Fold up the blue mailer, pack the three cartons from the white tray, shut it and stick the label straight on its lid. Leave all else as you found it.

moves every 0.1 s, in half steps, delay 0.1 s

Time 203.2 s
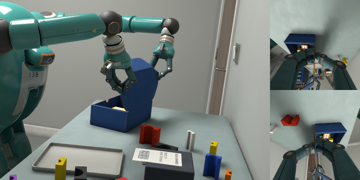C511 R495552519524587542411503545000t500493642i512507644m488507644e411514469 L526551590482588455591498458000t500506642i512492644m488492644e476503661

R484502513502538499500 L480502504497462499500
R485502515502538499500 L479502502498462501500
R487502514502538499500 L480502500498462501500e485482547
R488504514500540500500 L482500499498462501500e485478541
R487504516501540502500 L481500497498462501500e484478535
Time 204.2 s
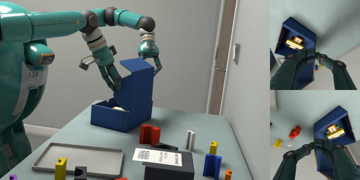C511 R489552525546587518461502592000t500493642i512506644m488507644e406511466 L518552590515587452596498527000t500506642i512492644m488493644e468494681

R497504519501538502500 L485500489498462501500
R497504519501538502500 L485500489500460500500
R499504518500540500500 L485500489500462500500e498474486
R499504518500540500500 L486500488498462501500e499474483
R502504519500540500500 L488500488498462501500
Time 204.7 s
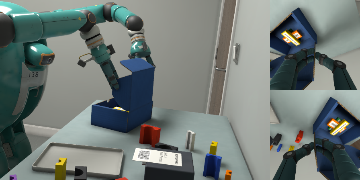C511 R488552530550587502496501600000t500493642i512506644m488507644e413510471 L513552588530587460581499558000t500506642i512492644m488493644e467487679

R503506518499540498500 L488500488497462499500
R505506517498538496500 L489500485497462499500
R504506516499538498500 L489500485497460499500
R504506516499540498500 L489502485497460497500
R507508517499540498500 L489502485497462497500
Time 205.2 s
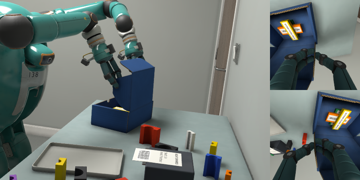C511 R488552534550585486527500596000t500493642i512506644m488507644e421511478 L511552585542586470559500581000t500506642i512492644m488492645e469485674

R507508517499540498500 L489502485497462497500
R506508515498538496500e533498542 L489502485497462497500
R501512513498530490500e525500533 L490504487496466495500
R498516510495520483500e516494522 L487506490493470490500
R493526505490508476500e506492508 L482516499490478481500
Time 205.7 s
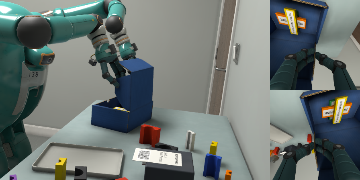C511 R489552538547583470557498582000t500493642i512506644m488508644e430511488 L508552582552584483528501596000t500506642i512493644m488492645e471484664

R492530501486498471500 L478520505487486471500
R489534500484494468500 L476526510486490467500
R489536500486492467500m500482491 L478526509485492465500e512528486
R493538499486490467500 L480526509487494464500
R494538496484488468500 L481528506487494464500
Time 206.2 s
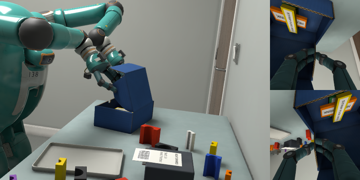C511 R487558540568563462554491583000t500493642i512506644m488508644e431513489 L503558584574565483516507598000t500507643i512493644m488492645e473489660

R495538493484486468500 L483530505489496463500
R497540493485486469500 L485532506491498465500
R498540490484484472500 L488532507495500463500
R498536490483484475500 L490530507498500464500e505554456
R499524492489490483500 L493520503499500477500e500532470
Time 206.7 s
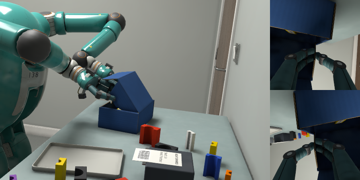C511 R486565539588534466540489591000t500493642i512506644m488508644e429521488 L499565585591536480517510598000t500507643i512493644m488492645e476504652

Re495514498 Le499510487
hold
Lt500479487i500515493m500520490
hold
hold
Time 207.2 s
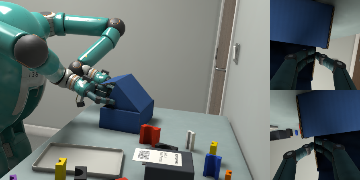C511 R486568538592526469534490593000t500493642i512506644m488508644e428524487 L498568586594526480518509598000t500507642i512493644m488492645e476508647

hold
L502498499
hold
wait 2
L501500502502502499500t500484491i500511495m500515493
L500498504504506500500t500489494i500507497m500511495
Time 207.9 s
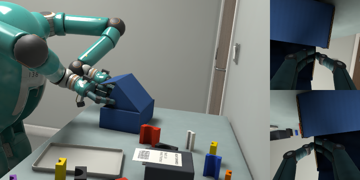C511 R486568538592526469534490593000t500493642i512506644m488508644e428524487 L498567586594526480519508598000t500507643i512493644m488492645e476507648

L498498505506506499500t500496498i500503499m500504498
L498498505506506499500t500501500i500499500m500499500
L497498503504506500500t500502500i500498500m500498500
L493498505504504500500t500499500i500500499m500501500
L482500508504504498500t500500499i500499500m500499500
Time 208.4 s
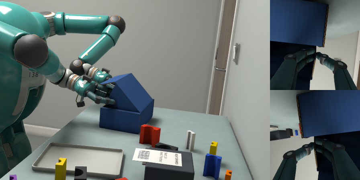C511 R486568538592526469534490593000t500493642i512506644m488508644e428524487 L497567587593527476524503597002t500510643i512492644m488490645e476505650

L468500511503504497500t500502499i500496500m500497500
L452500516501504493500t500508500i500492501m500493500
L447502518501502491500t500510502i500492502m500493501e501524476
L463502516i500493502m500494501
L487500514t500507502i500493501m500493501
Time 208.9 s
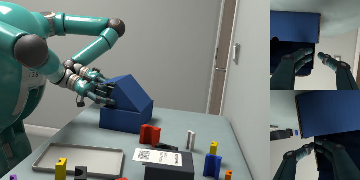C511 R486568538592526469534491593000t500493642i512506644m488508644e428524487 L487567591594523473527500596016t500517644i512484646m488484646e476508647

L505498528498496505500
L515494546495490513500t500505500i500495500m500495500
L520492552492488517500t500504500i500495500m500496500
L519490550490488517500t500504500m500496500e491468567
L519488540489486520500t500504500i500495500m500495500e488462559
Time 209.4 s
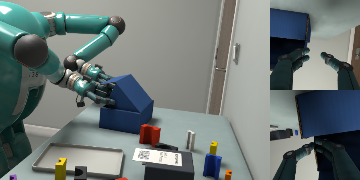C511 R486568538592526469534491593000t500493642i512506644m488508644e428524487 L490565602593531479519508598032t500525645i512476646m488476646e476504661

Rt500520489m500481490 L518484527489484524500t500504500i500496500m500495500e485456547
L514482518489484524500t500504500i500496500m500496500e485452537
L512484512489484524500t500504500i500496500m500496500
L514480507489484524500t500504500m500497500
L516480506487482525500t500504500i500496500m500496500
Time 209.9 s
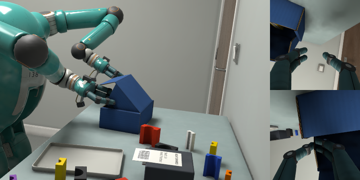C511 R486568538591526469534491593000t500493642i512506644m488508644e428524487 L493561608586550488501521598043t500531645i512471646m488470646e471493672

L514480507486482528500t500503500
L513478505486482528500t500504500i500496500m500496500
L513478505488482527500
L513480505488482527500t500504500i500496500m500496500
L514480503486480528500
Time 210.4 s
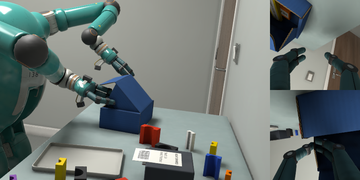C511 R486568538591526469534491593000t500493642i512506644m488508644e428524487 L496556609574567494480530593052t500535645i512467646m488466646e467487679

L513480501486480528500t500504500i500496500m500496500
L512480497487482525500
L511482495487482525500t500503500i500497500m500497500
L509482490486482528500e493484503
L506482484484482529500t500502500i500497500m500498500
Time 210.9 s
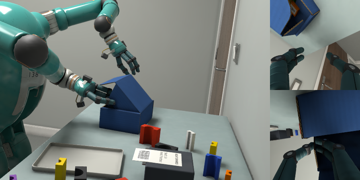C511 R486568538591526469534491593000t500493642i512506644m488508644e428524487 L499551608554584496454533582061t500540645i512462646m488462646e464481683

L505482481486480528500
L503484477486480528500t500502500m500498500
L502484475486482528500
L502486475486482528500t500502500i500498500m500498500
Rt500521488i500485493 L503486477486482528500m500498500
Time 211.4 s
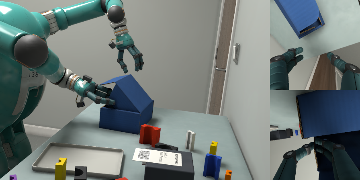C511 R486568538591526469534491593000t500493642i512506644m488508644e428524487 L499546602531595491432529567065t500542645i512460646m488460646e465481680

L503486477488482527500t500502500i500498500m500498500
L502486475487482525500m500498500
L502490473487482525500i500498500
L499492468486482528500
L495494458486482528500
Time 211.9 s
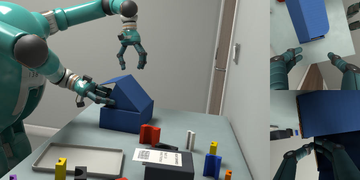C511 R486568538591526469534491593000t500493642i512506644m488508644e428524487 L499543595509598482416517552069t500544645i512458646m488458646e467483675

L490504441486480528500e517512463
L485512428486480528500e517514454
L481514424486482528500
L481512424485482526500
L481518424486480528500
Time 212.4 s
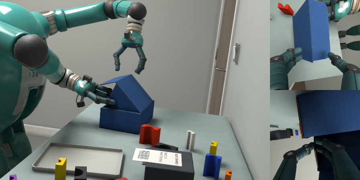C511 R486568538591526469535491593000t500493642i512506644m488508644e428524487 L494545578489595471407501536069t500544645i512457646m488458646e471486666

L482518427487482525500
L489518448491490515500
L492520471495496504500
L495520483
L496520484498500496500e502500490
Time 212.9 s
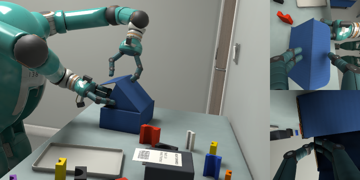C511 R486568538591526469535491593000t500493642i512506645m488508644e428524487 L490550564479590462404489527069t500544645i512457646m488458646e475494655

L498512490
hold
hold
R502500499
hold
hold
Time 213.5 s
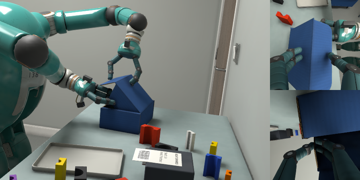C511 R486568538591526469535491593000t500493642i512506645m488508644e428524487 L490552562481590461404491527069t500544645i512457646m488458646e475494655

R499500498498498501500t500516491i500488494m500484492
R498500496494496502500t500511494i500492496m500489495
R498500494495494504500t500504499i500497499m500496499
R497498497495494504500t500499500i500501500m500501500
R495498498494496502500t500498500i500502500m500502500
R491500499496496502500t500501499i500500499m500499499
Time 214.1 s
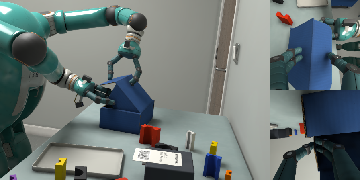C511 R485568537592527471531496595001t500491643i512508645m488509645e427522485 L490552562481590461404491527070t500544645i512457646m488457646e475494655

R479500502496498500500t500500499i500500499m500500499
R466498506495500498500t500497500i500503500m500503500
R451500512494504496500t500491501i500510501m500508501
R446500512495506493500t500490502i500510502m500508502
R461500506498506494500t500493502
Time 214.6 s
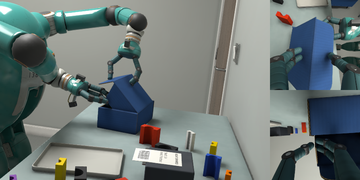C511 R478567538592525471530500595007t500487643i512511645m488513645e428524486 L490551562481590461404491527070t500544645i512457646m488457646e475494655

R482500493499506498500t500494502i500506501m500506501e493518499
R490500465501510502500t500496501
R488500440502514506500t500495500i500505500m500505500
R487500427502516506500t500495500i500505500m500505500 Lt500500501
R487498427502516506500
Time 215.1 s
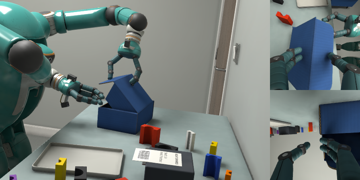C511 R471567530589525462539500592028t500477645i512522646m488522646e422527481 L490552562481590461404491527070t500544645i512457646m488457646e475493655

R495496441507512510500t500495500i500505500m500506500e462468457
R505494461511506515500t500496500i500504500e467460464
R512492477514502518500t500494500i500506500m500506500e472460470
R513496486517500519500t500496500i500504500e474464474
R515494489517500519500t500494500i500506500m500506500
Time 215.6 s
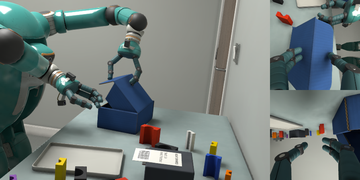C511 R472566518582539458546498589042t500470645i512529647m488529646e413518472 L490552562481590461404491527070t500544646i512457646m488457646e475493655

R517492489516498522500t500496500m500504500
R517494489518496523500t500494500i500506500m500506500 Lt500500499
R517494489518496523500t500496500i500504500m500504500
R514498492521494524500t500494500i500507500m500506500
R513500495521492524500t500496500i500504500m500504500
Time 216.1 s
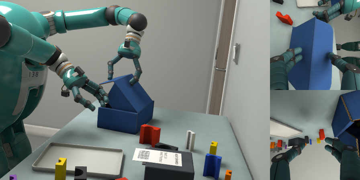C511 R476566515573561468545493589056t500463645i512536647m488536646e406508466 L490552562481590461404491527070t500544645i512457646m488457646e474493655

R510500498520490522500t500493500i500507500m500507500
R508502499520488522500t500496500i500504500m500504500
R508504499520488522500t500494500i500507500m500507500 Lm500499500
R506506499520488522500t500497500i500504500m500504500 Lm500499501
R506508499523486523500t500494500i500506500m500506500
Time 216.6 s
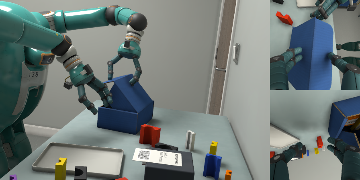C511 R478567515560579488538484591071t500456645i512544647m488543646e399502463 L490552562481590461404491527070t500544645i512457646m488457646e474493655

R506508499523484523500t500496500i500503500m500503500
R507508501523484523500t500493500i500506500m500506500 Lm500501500
R507508501523484523500t500497500i500503500m500504500
R509508501523484523500t500494500i500507500m500507500
R507508501523486523500t500498500i500503500m500503500e513502505
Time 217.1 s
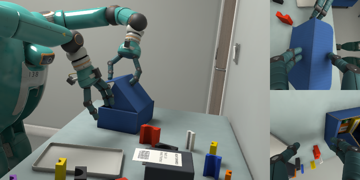C511 R480569516542590513530472591084t500449645i512550647m488550647e397501463 L490552562481590461404491527071t500544645i512457646m488456647e474493655

R508508503520486522500t500493500i500507500m500507500
R508508503519486520500t500498500i500502500m500502500 Lm500501499
R506510504517488519500t500493500i500507500m500507500
R508512508516488517500
R508520518514490513500
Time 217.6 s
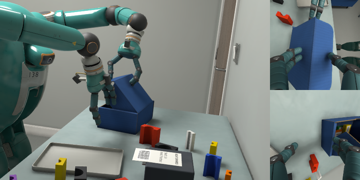C511 R481572517522592533525462589098t500442646i512557647m488557647e403505465 L490552562481590461404491527070t500544645i512457646m488457646e475493655

R510526524508494509500
R505526517504498505500
R502522506 Lm500500501
R500520500
R500518500 Lt500500501
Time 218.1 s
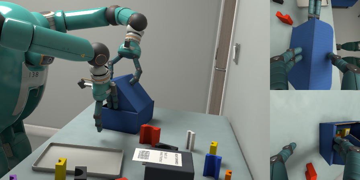C511 R482578520515590540525457587104t500439646i512560647m488559647e407510467 L490552562481590461404491527070t500544645i512457646m488457646e475493655

R500516500
Ri500498500
Ri500496501
Rm500498501 L502502499m500502500
Ri500495501m500497501 L502504499499500498500
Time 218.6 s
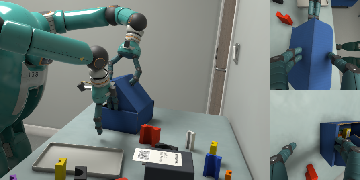C511 R482579520516590541524456586107t500439645i512563646m488562646e406511466 L490552562481590461404491527071t500544646i512457646m488456647e475494655

R498510501i500494501 L503512497498502490500t500500499
R498512501i500494502m500496501 L504520494494504481500
Ri500493502 L506524493492504477500
L506528493492504477500t500499500m500501500
Ri500492502m500496501 L510528493495502483500
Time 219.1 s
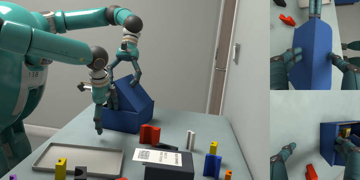C511 R482579520516589542524455586106t500439645i512563646m488561646e406511466 L491556561492590458404505529071t500545645i512457646m488457647e474494657

L514528496496500486500
Ri500492502m500495501 L514530496497500488500
Ri500491502 L512530497497500488500
L506530499497500488500
Ri500491502m500495502 L499530503496498491500
